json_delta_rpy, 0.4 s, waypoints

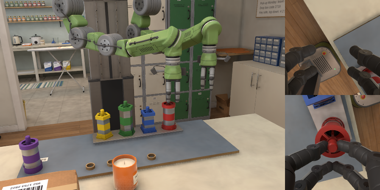R 463 201 1011, 0 0 -100, -96 29 0, 9, tips 18 -12 146, 18 13 146, -18 6 146, -18 -6 146. L 410 389 1041, 0 0 -100, 85 -53 0, 49, tips 19 32 147, 18 -33 147, -18 -32 147, -18 33 147. Base. Camera 1380 -141 1335, -93 21 -30, 23 97 -3

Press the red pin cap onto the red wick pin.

{"right": {"position": {"x": 0.4, "y": -1.1, "z": -1.3}, "rotation": {"roll": 0.1, "pitch": 0.0, "yaw": 0.0}, "grip": 0.00, "thumb": {"thumb_x": 0.0, "thumb_y": 10.4, "thumb_z": -4.6}, "index": {"index_x": 0.0, "index_y": -13.5, "index_z": -5.3}, "middle": {"middle_x": 0.0, "middle_y": -12.7, "middle_z": -6.2}, "ring": {"ring_x": 0.0, "ring_y": 12.8, "ring_z": -6.1}}, "left": {"position": {"x": 0.1, "y": 0.0, "z": -0.1}, "rotation": {"roll": 0.1, "pitch": 0.0, "yaw": 0.0}, "thumb": {"thumb_x": 0.0, "thumb_y": 0.0, "thumb_z": 0.3}, "index": {"index_x": 0.0, "index_y": -0.3, "index_z": 0.3}, "middle": {"middle_x": 0.0, "middle_y": 0.3, "middle_z": 0.0}, "ring": {"ring_x": 0.0, "ring_y": -0.1, "ring_z": 0.4}}}
